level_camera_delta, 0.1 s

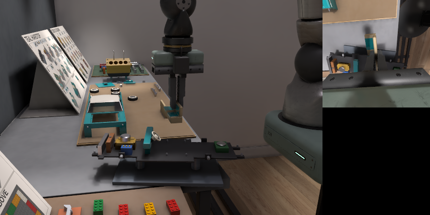R 36 196 665, 0 100 0, 98 0 19, 6. Base. Camera 323, 0 30 95, 100 0 0

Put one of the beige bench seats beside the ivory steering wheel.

R496480447500514500494
